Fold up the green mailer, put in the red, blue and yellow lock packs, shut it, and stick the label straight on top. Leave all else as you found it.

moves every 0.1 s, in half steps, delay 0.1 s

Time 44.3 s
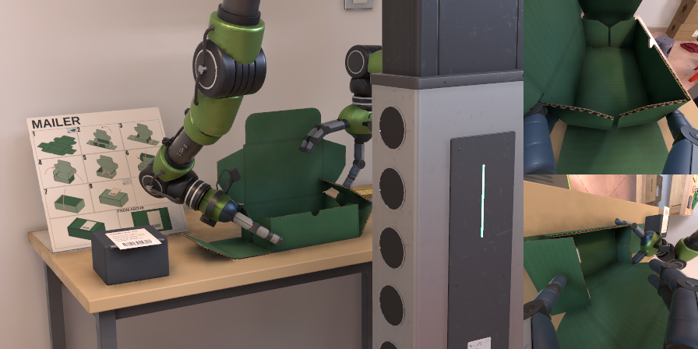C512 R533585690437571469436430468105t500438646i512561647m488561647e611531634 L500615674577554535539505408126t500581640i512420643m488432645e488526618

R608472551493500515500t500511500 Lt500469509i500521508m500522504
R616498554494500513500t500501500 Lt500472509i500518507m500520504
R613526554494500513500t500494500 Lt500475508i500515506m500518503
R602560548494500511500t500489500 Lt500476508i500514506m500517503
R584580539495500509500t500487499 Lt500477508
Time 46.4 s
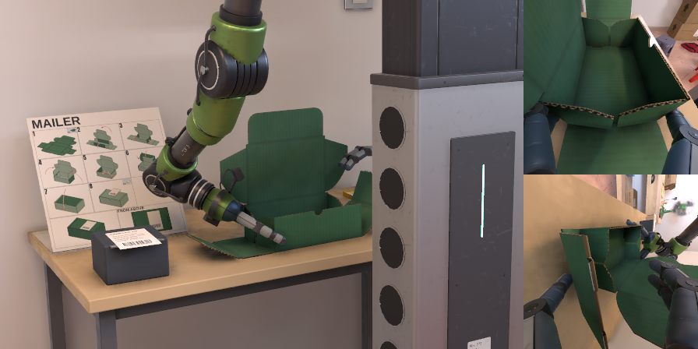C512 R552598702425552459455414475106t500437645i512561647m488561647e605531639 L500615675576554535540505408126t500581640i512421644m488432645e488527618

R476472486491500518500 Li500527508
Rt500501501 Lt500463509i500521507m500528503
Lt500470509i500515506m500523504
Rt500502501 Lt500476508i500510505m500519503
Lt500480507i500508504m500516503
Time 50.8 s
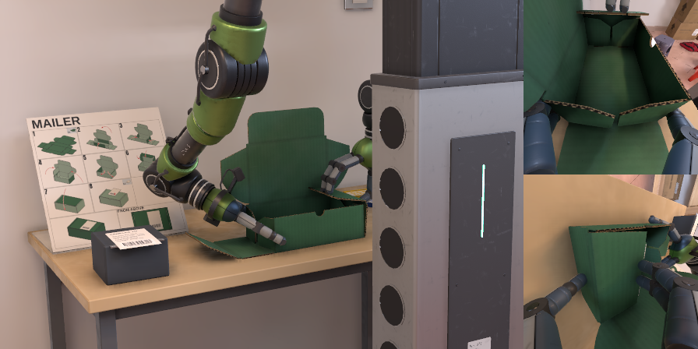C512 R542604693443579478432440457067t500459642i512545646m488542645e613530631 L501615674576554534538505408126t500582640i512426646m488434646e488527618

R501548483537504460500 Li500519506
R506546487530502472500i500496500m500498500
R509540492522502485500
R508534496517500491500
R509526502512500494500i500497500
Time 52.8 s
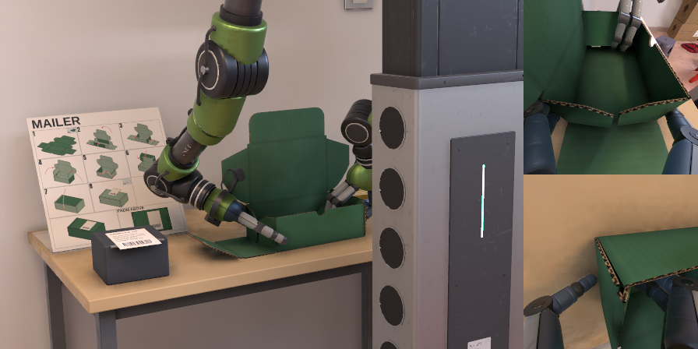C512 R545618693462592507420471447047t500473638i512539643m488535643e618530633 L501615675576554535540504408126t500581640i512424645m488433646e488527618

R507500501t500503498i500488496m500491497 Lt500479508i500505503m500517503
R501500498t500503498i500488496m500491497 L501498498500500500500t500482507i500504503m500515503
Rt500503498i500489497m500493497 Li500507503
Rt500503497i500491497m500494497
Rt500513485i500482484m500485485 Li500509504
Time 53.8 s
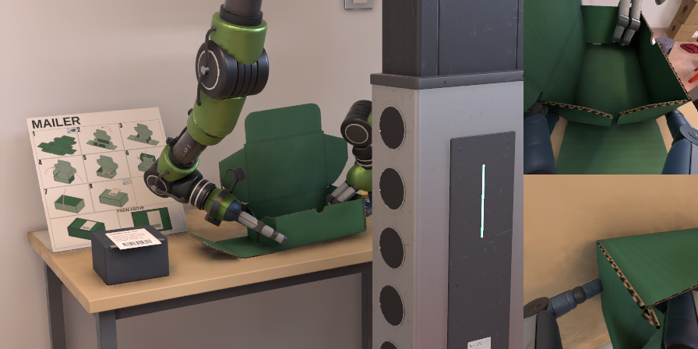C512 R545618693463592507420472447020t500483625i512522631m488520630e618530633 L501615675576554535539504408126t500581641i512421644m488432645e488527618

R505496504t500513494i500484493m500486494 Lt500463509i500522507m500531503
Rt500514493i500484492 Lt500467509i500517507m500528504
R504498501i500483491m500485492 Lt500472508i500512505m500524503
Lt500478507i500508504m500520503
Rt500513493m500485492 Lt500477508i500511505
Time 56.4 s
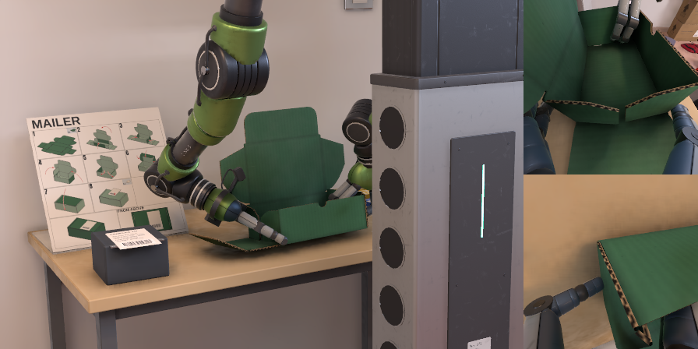C512 R546617693463592507420472447017t500484629i512518631m488517631e618530633 L501615675576554535540504408126t500593634i512404633m488413639e489527618

Ri500496498 L495496493502496501500i500506503m500499499
L485488483503490502500i500507504
L477480474503484505500
L472476468505480507500
L471474466505478507500
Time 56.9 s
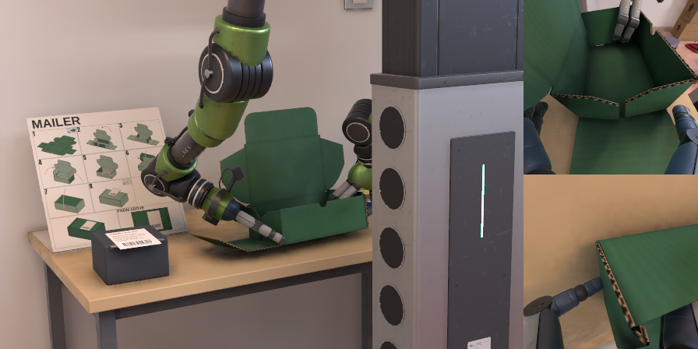C512 R546617694462592507420472447018t500483629i512519631m488517631e618530633 L499613673574555539543506410126t500592634i512409635m488409636e491528613

L471474466505478507500
L471474469505478507500
L472476470507480508500
L479482475505484507500
L487488484
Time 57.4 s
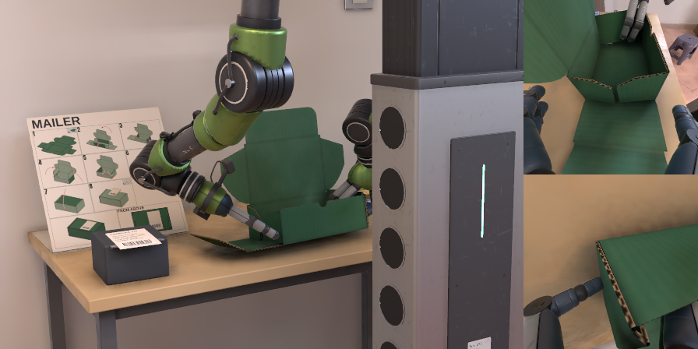C512 R546617693462592507420472447018t500483629i512519631m488517631e618530633 L493609667564557551556511418126t500592634i512410636m488409636e499531600

L495494491502494501500
hold
Ri500497499
hold
hold
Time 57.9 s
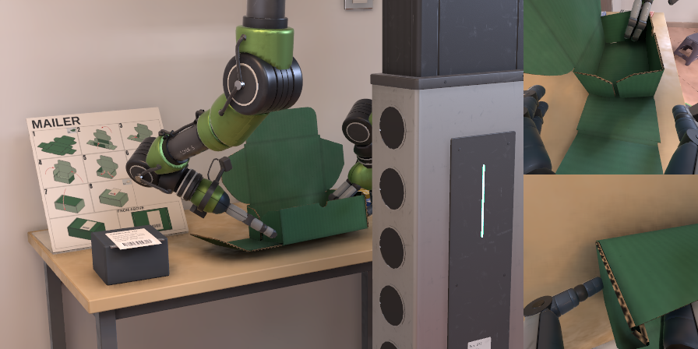C512 R546617694462592507420472447018t500483629i512519631m488518631e618530633 L491607665561557555560513421126t500592634i512410636m488409636e502531597

hold
Rt500504498 Lt500499502i500501501m500501501
Lt500494505i500505504m500505504
Lt500489508i500511508m500511508
Lt500485509i500514509m500515509
Lt500488507i500513507m500513507
hold
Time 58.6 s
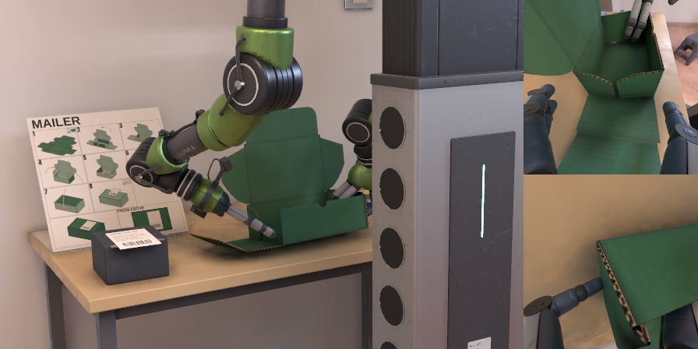C512 R546617693462592507420472447018t500483628i512519631m488518631e618530633 L491607665561557555560513421126t500580643i512420643m488420644e502531597

Li500504502m500504502
hold
Lt500499501i500502501m500502501
L501494496505502509500t500494500i500506500m500506500
L502488491512504520500t500495500i500506500
L502480484518510529500t500496500i500505500m500505500
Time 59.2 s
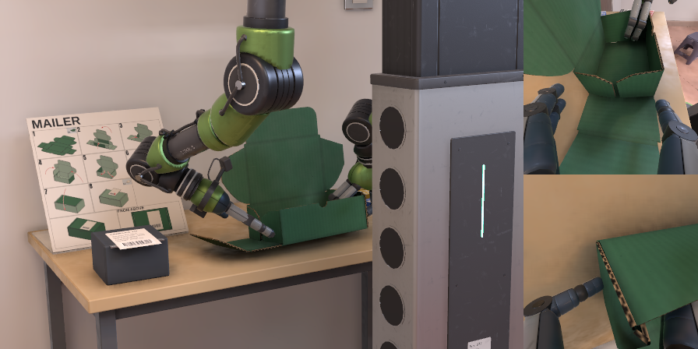C512 R546617694462592507420472447018t500483628i512519631m488518631e618530633 L491607665560558556559515421125t500572646i512430647m488430647e502531597

L503474480519518533500t500496500i500505500m500505500
L503470477521526535500t500495500i500505500m500505500
L503470477519530533500i500505500m500505500
L502470476519530533500t500496500i500505500m500505500
L500470477518528535500t500496500i500505500m500505500
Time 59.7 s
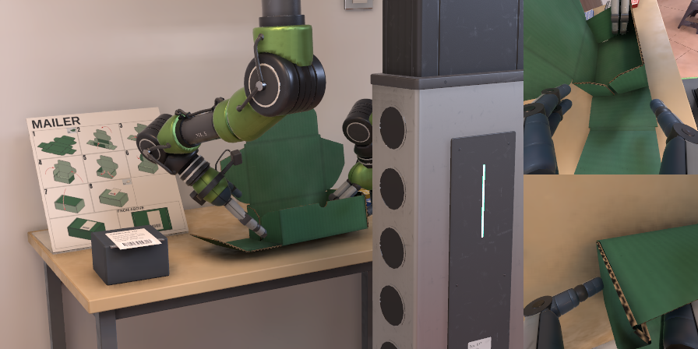C512 R546617693462592507420472447018t500483628i512519631m488518631e618530633 L491602661554563556541538417111t500565646i512437647m488437647e510531588

L502470476520526536500t500496500i500505500m500505500
Rt500504497i500498499m500498499 L503470477520526536500t500496500i500505500m500505500
L505472481520526536500t500496500i500505500m500505500
L507472488517528537500t500496500i500505500m500505500
L511474496513528538500t500496500i500505500m500505500
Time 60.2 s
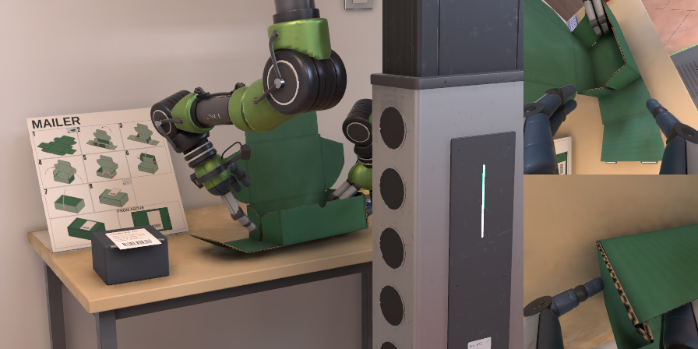C512 R546617693462592507420472447018t500484627i512519631m488518631e618530633 L491597657548569555514556418098t500559646i512445646m488445647e518529580

L515476504508530537500t500496500i500505500m500505500
L517478511504532537500t500496500i500505500m500505500
L519480518501532537500t500496500i500505500m500505500
L521480519500532536500t500496500i500505500m500505500
L521480519500532536500t500496500i500505500m500505500
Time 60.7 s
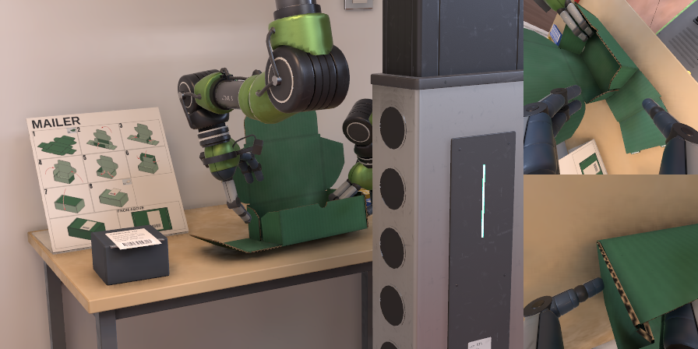C512 R546617693462592507420472447018t500484627i512520631m488518631e618530633 L494592659540578548481558421085t500554646i512452646m488451647e518528572

L522480517500532536500t500496499i500505498m500505498
L521480519501532537500t500496499i500505496m500505496
L522480517501532537500t500495500i500506494m500506494
L522480520501532537500t500494498i500505493m500505493
L532482531499534533500t500494496i500505493m500505493
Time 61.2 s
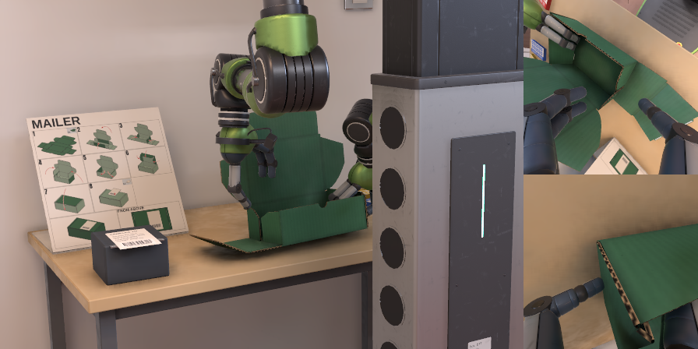C512 R546617693462592507420472447018t500484627i512520631m488518631e618530633 L497589662529587540450549429070t500548645i512460642m488460642e512528569

L548484549500536528500t500493493i500504493m500504493
L561490564502536520500t500495493i500504493m500504493
L569496573504532508500t500495493i500504494m500504494
L573500579504528501500t500495493i500505496m500505496
L573500579504526498500t500495493i500505498m500505498
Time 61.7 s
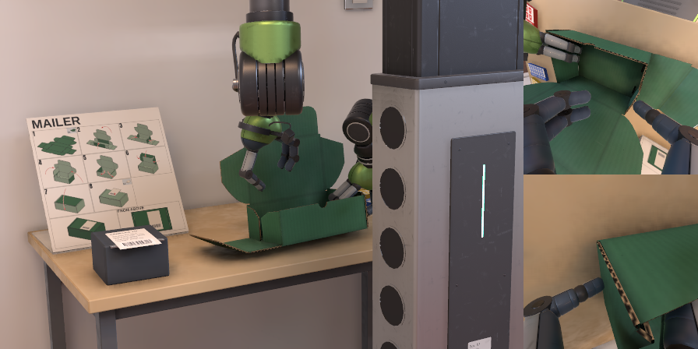C512 R546617693462592507420472447018t500484627i512520631m488518631e618530633 L507587673523591535428540444053t500538636i512468631m488468632e505530576

L574500580504526498500t500495495i500505500m500504500
L573502579505524497500t500495497i500505500m500505500
L575506576505522494500t500495498i500505500m500505500
L575514573507520488500t500496499i500505500m500505500
L577524567509516482500t500494500i500505500m500505500
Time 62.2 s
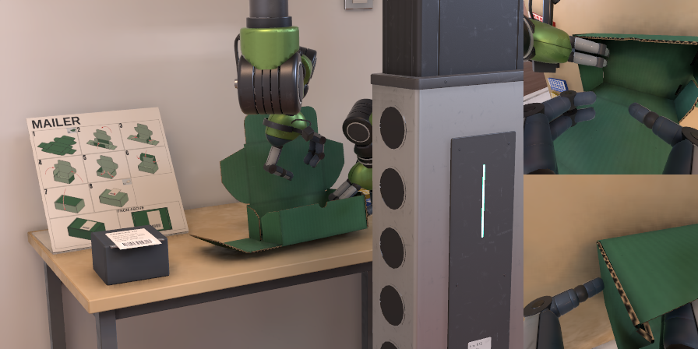C512 R546617694462592507420472447018t500484627i512520631m488518631e618530633 L522588689531589533420543458039t500530630i512475630m488474631e505531592

L577536561512512476500t500495500i500505500m500505500
L577544554514508473500t500495500i500505500m500505500
L577548551515504468500t500495500i500505500m500505500
L561538539513502474500t500495500i500505500m500505500
L537522524t500495500i500505500m500505500
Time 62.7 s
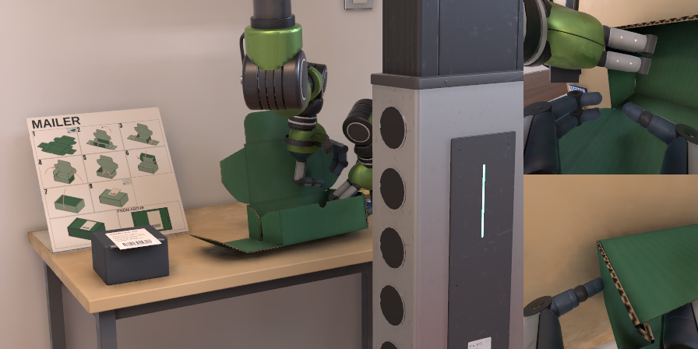C512 R546617694462592507420472447018t500484627i512520631m488518631e618530633 L538595702548580537426559468025t500523630i512482630m488481631e507531602

L515510510505500491500t500495500i500505500m500505500
Lt500495500i500505500m500505500
Lt500495500i500505500m500505500
Lt500495500i500505500m500505500
Lt500495500i500505500m500505500
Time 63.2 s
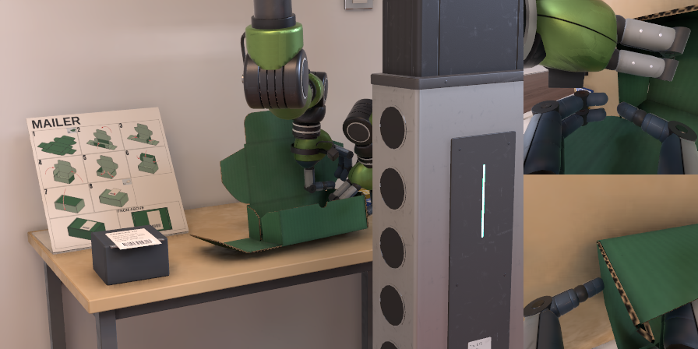C512 R546617693462592507420472447018t500484627i512520631m488518631e618530633 L541597704552576539430564469010t500516630i512489631m488488631e507531605

Lt500495500i500505500m500505500
Lt500495500i500505500m500505500
L502504497500498500500t500495500i500504500m500504500
L507516498500494500500t500495500
L510526497500492500500t500498499i500502499m500502499
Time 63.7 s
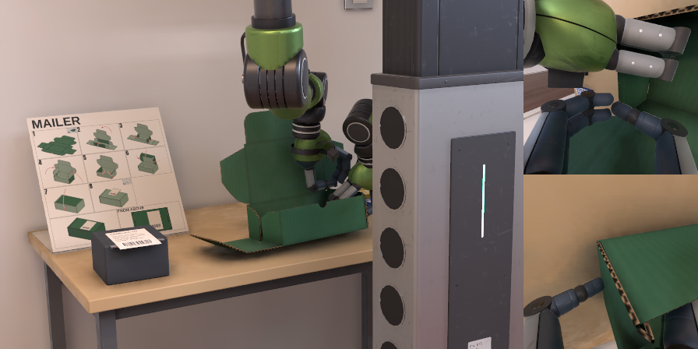C512 R546617694462592507420472447017t500484627i512519631m488518631e618530633 L541598704552576539430564469000t500508630i512495631m488495631e507531604

L508528499t500493495i500506497m500506497
L504528498t500487490i500511493m500511493
L500528497t500484487i500514491m500514491
L497528495
Rt500505498i500497499m500496498 Lt500489491
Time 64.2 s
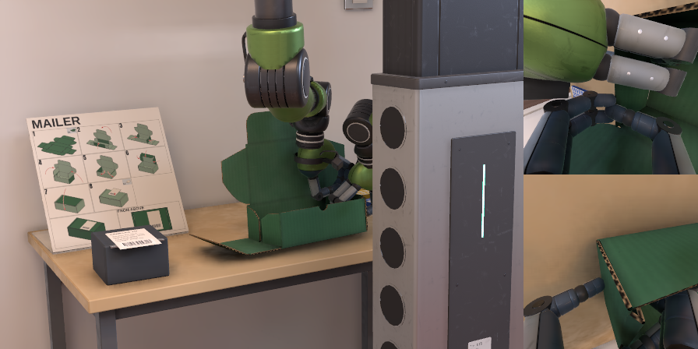C512 R546617694462592507420471447016t500485627i512519631m488518631e618530633 L543603704551576540431564467000t500501625i512498629m488499628e508531606

Rt500504498i500497500m500495498 Lt500490493
Rt500504498
Rt500505498i500496499m500494498
hold
hold
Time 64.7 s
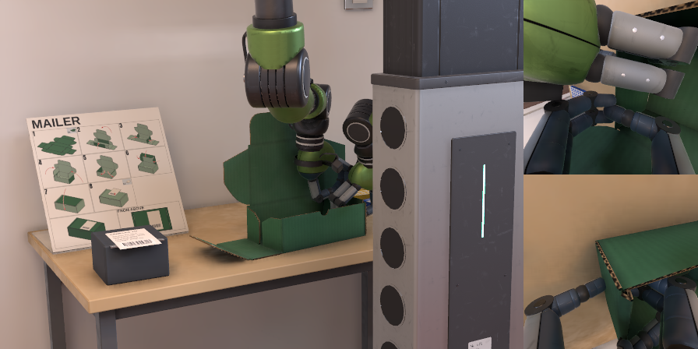C512 R546617694462592507420472447014t500486626i512518632m488517631e618530633 L543604704551576541431564467000t500500624i512498628m488500628e508531606

Rt500505498i500496499m500494498
hold
R503500500t500509495i500494498m500491496 L497512495
R507504501502496497500t500514491i500489495m500487493 L497514495
R512510502505494494500t500515489i500488494m500486492 L495518493
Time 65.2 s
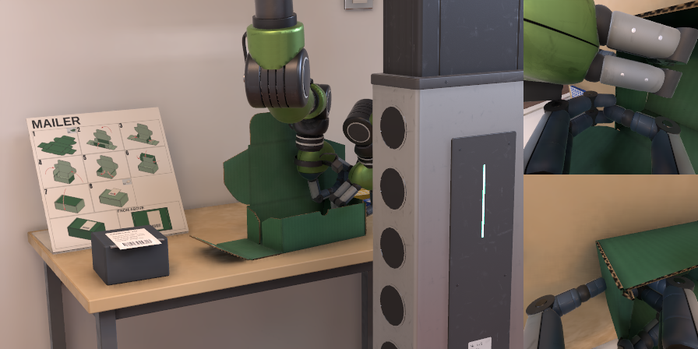C512 R546618694462592507420472447011t500488626i512516632m488516631e618530633 L543604704551576541431564467000t500500624i512498628m488500628e508531606

R510512500506496489500t500515490i500487494m500485492 L495520493
R508514499507500488500m500485492 L495524493
R505516497507504488500t500511493i500490496 L493526492
R504520495507504488500t500511494i500489496 L493528492
R505522497506504489500m500486494 L492530491
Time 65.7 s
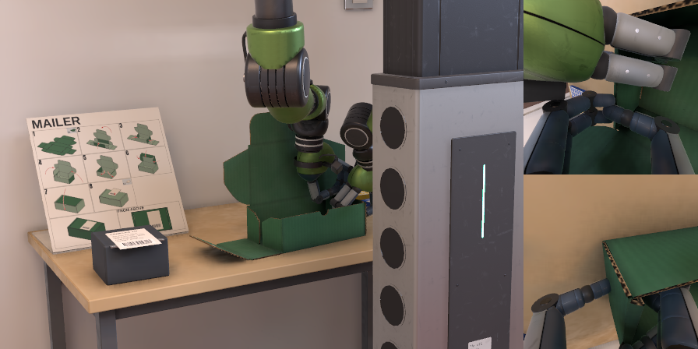C512 R547619694468594511420479444002t500493623i512512630m488513629e617530634 L542604704551575541431565467000t500499624i512496628m488499628e508530606

R504526495503502490500t500510495i500487493m500486494 L492532491
R505528497503502490500 L492534491
R505528497502502491500
hold
hold
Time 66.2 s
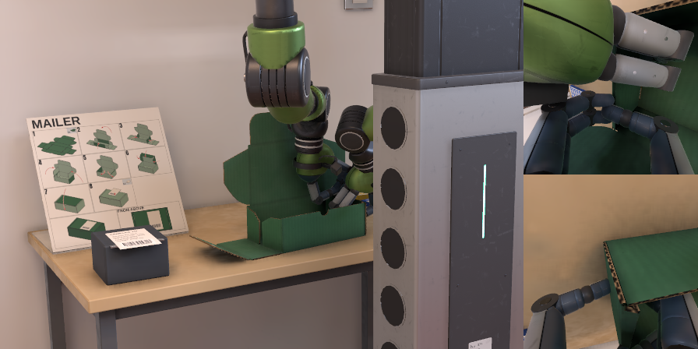C512 R547620695473595515418485445002t500493622i512512629m488513629e615530636 L542605704551575542431565467000t500498623i512495628m488497627e508530606

hold
R504528495 L495534491
R504530495 L495536491
R504532495 L495538491
R505534497 L495540491
hold
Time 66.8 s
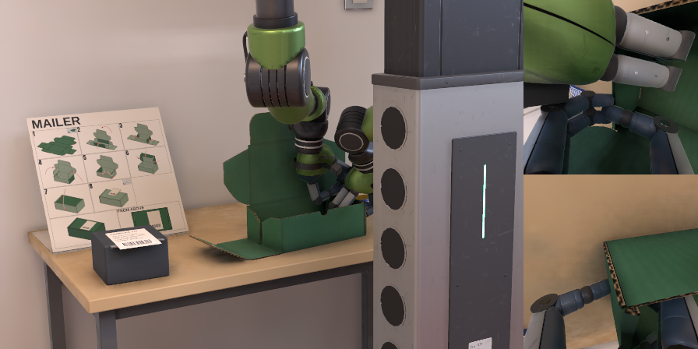C512 R547620695473595515418485445002t500493621i512512628m488513628e615530636 L542605704551575542431565468000t500498623i512495628m488497627e508530606

R505534494 L495542491
hold
hold
R499502504500500500500 L498504506500500500500
hold
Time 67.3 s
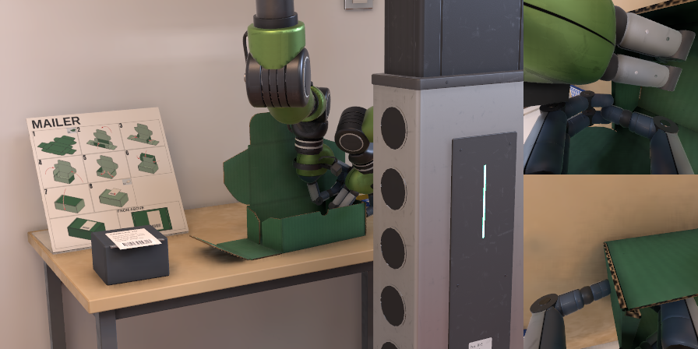C512 R547620695473595515418485445002t500494621i512512628m488513629e615530636 L542605704551575542431565468000t500498622i512494628m488496626e508530606

L498504506
R498506503
hold
hold
L496504499
L493502499i500514492
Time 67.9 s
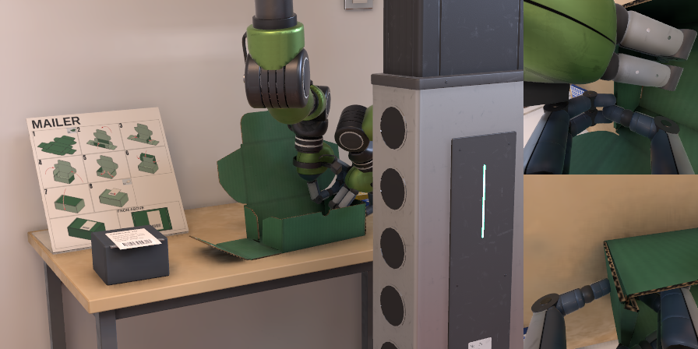C512 R547619695473595515418485445002t500493623i512512629m488513630e616531636 L542604705551575542431565468000t500499624i512497629m488499628e508531606

L488500498497498500500
L484500500497494500500t500491493
L486504499m500512493
L487510497499496502500t500490492i500514491
L489516494
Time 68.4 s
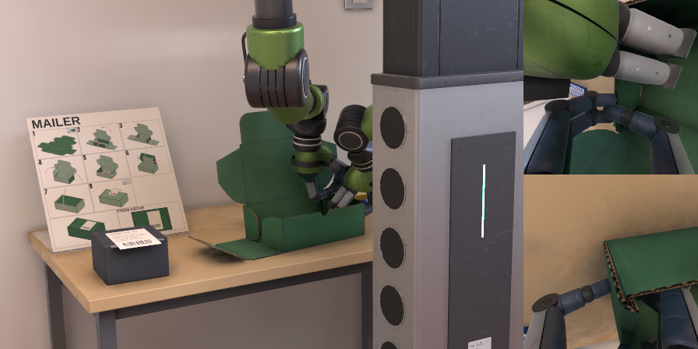C512 R546619695472595515418485445002t500494623i512513629m488513630e615530636 L541604706550576543432565465000t500500625i512498630m488499628e508531606

L489522494
hold
L489522494
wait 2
L491510495
L493498497
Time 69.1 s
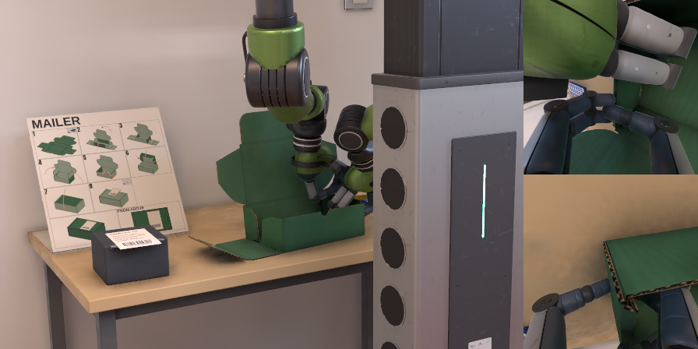C512 R546619695472595515418485445002t500494623i512513630m488513630e615530636 L541604706549576543432564465000t500499624i512497630m488498628e508530606

L493492497
L493490497
L494490495i500515490m500513492
Lt500489491
L497496495
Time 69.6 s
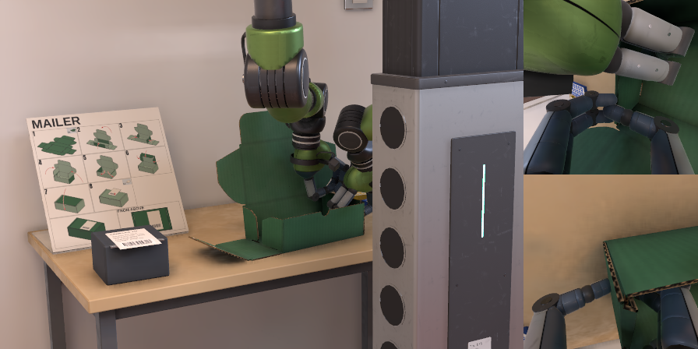C512 R546619695472595515418485445002t500494623i512513630m488513630e615531636 L540603706549576543432564465000t500500625i512499630m488500629e508531606

hold
Lt500505505i500497501m500496502
Lt500505504
Lt500505504
Rt500510494m500485492 Lt500504502i500498499m500498500
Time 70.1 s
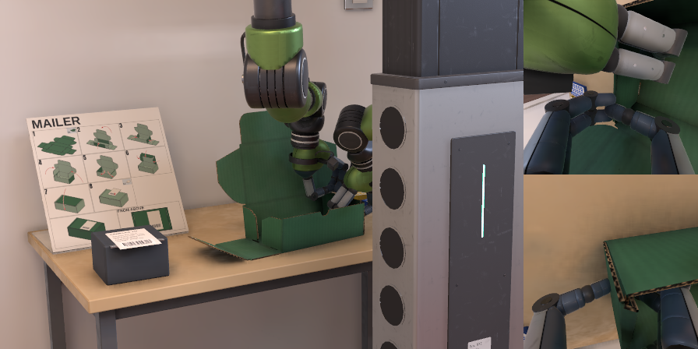C512 R546619695472595515418485445002t500494623i512513630m488513630e615530636 L539603705549576542432564465000t500502627i512497631m488497631e507531605

L503500500i500499499
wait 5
Li500499500
hold
hold
Lt500504501m500498500
hold
hold
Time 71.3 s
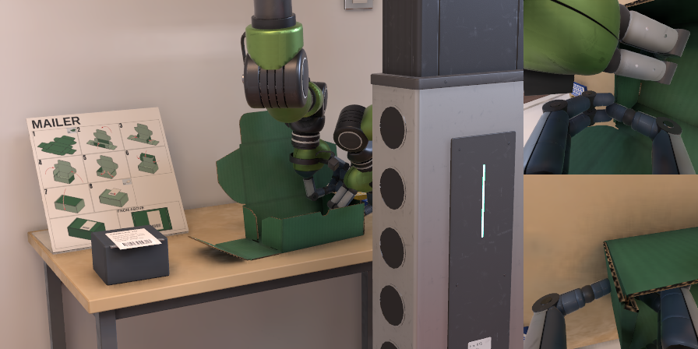C512 R546619695472595515418485445002t500494623i512513630m488513630e615530636 L540603705549576542432564465000t500503627i512496631m488496630e508531605

Lt500501501i500501499m500499500
L497500500m500501500
L493500502500498500500t500494496i500505496m500505497
L490500503t500488491i500510493m500511493
L493502502t500490493i500509495m500509495
L496506499500498500500t500496498i500504498m500504498
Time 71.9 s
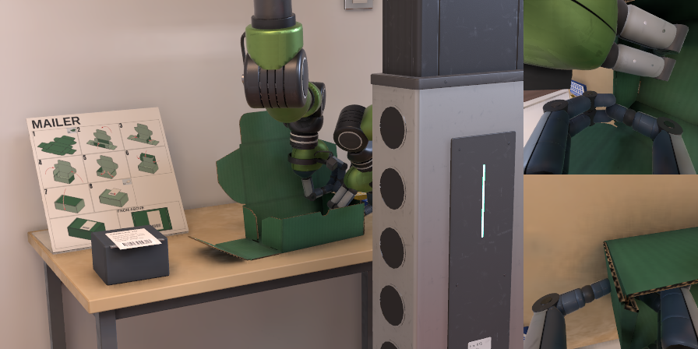C512 R546619695472595515418485445002t500494623i512513630m488513630e615530636 L539603706549576543432564464000t500502625i512498629m488498629e507531606

L498510499t500501501i500500501m500500501
L500516497t500504502i500498501m500498501
L500520497t500503502m500498501
L500522497t500502501m500499500
hold
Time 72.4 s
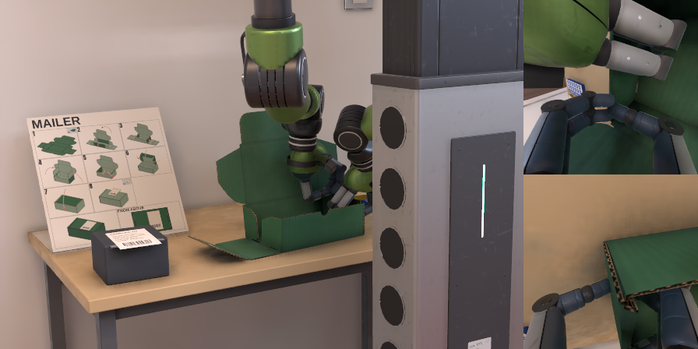C512 R546619695472595515418485445002t500494623i512513630m488513630e615530636 L538604706549576543432564464000t500504626i512495628m488496630e507531606

L501520498t500496498i500505500m500505498
L502518497t500490493i500511496m500510494
Lt500486489i500514494m500513492
Lt500487490
L502510497t500489492
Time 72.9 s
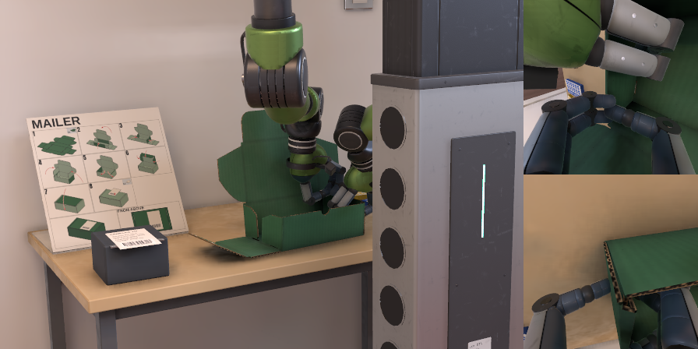C512 R546619695472595515418485445002t500494623i512513630m488513630e615530636 L538605706549576543433564464000t500500624i512498626m488499628e507531606

R504514498 L502502497
R504518498 L502490497t500489493m500511494
R504522498 L506482499i500511496
R504526498 L507478503t500490494i500509496m500509494
R504530498 L506484505t500499500i500502500m500502499
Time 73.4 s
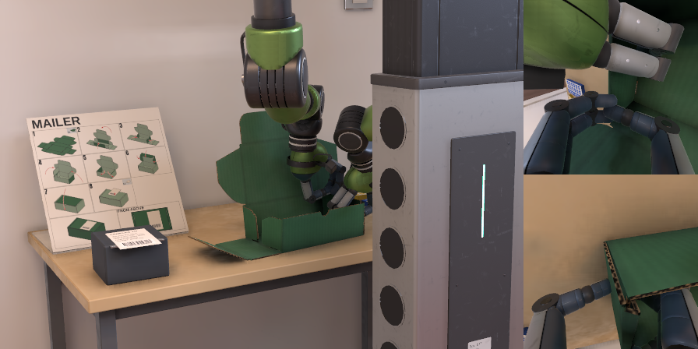C512 R546620695472595515418485445002t500494622i512513629m488513630e615530636 L538604705549576543432564464000t500500625i512499628m488499629e507531606

R505532497t500509497 Lt500502502i500499502m500499501
R505532497 L502500501t500504502i500498502m500498501
Lt500503501i500498501m500498500
Lt500504501i500498501m500498500
Lt500502501
Lm500499500
hold
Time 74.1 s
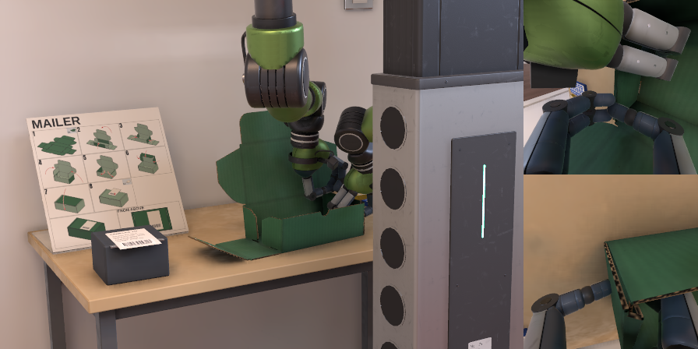C512 R546620696472595515418485445002t500494621i512513628m488514629e615530636 L539602706549576543432564464000t500505627i512496631m488496631e507531606

hold
Li500501500m500501500
L498502503
L496502505
Lt500499500
Lm500501499
hold
hold
hold
hold
hold
hold
hold
hold
Lt500499501i500501499
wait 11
L499506502
L500510500
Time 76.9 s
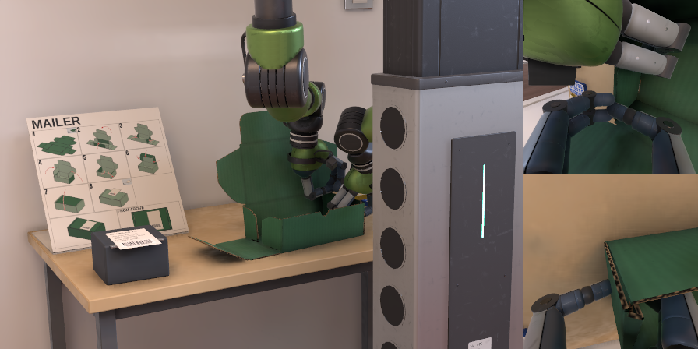C512 R546620696472595515418485445002t500494621i512513628m488514629e615531636 L539602706549576543432564464000t500504628i512496631m488496631e507531606

L499514502
L500516503
L499520502t500498499i500506498m500506498
L500524500
L498524499
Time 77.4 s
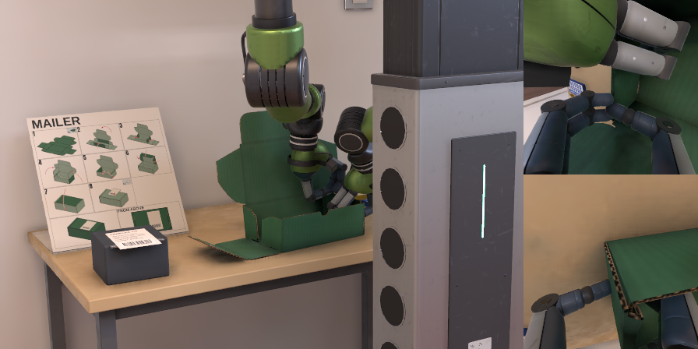C512 R546620696472595515418485445002t500494621i512513628m488514629e615530636 L539604706549576543432564464000t500503627i512494630m488496631e508530606

hold
hold
hold
hold
hold
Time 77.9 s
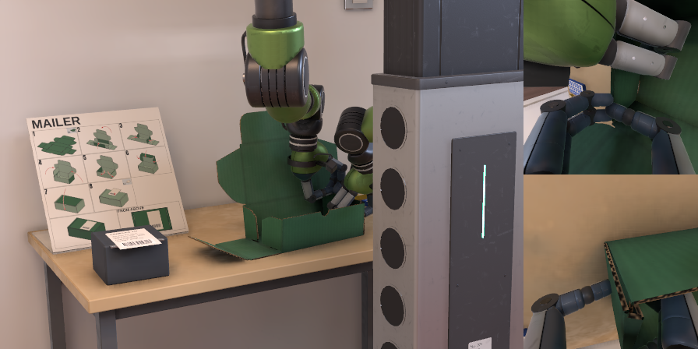C512 R546620696472595515418485445002t500494621i512513628m488514629e614530636 L539604706549575544433565464000t500502627i512494630m488497631e507530607

R505530497 L498526499
R505532497 L498530499
L497534498
R505534497 L495538496
L495540496
